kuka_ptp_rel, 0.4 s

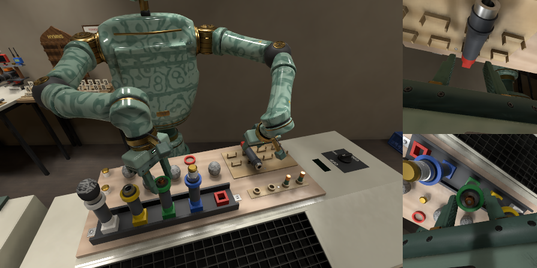R joints 81 11 -78 69 103 -99 41, 568 -26 149, 14 14 -98, 71 -71 0, 46. L joints 88 45 -111 78 145 -112 67, 409 321 68, -53 0 -85, 0 -100 0, 51. Torso joints 409. Base. Camera 902 18 523, -80 17 -58, 23 97 -4

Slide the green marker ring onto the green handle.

R: PTP_REL {A1 -1.02, A2 -0.02, A3 -0.20, A4 -0.15, A5 -1.22, A6 1.06, A7 -0.57}
R: GRIP(35.5)
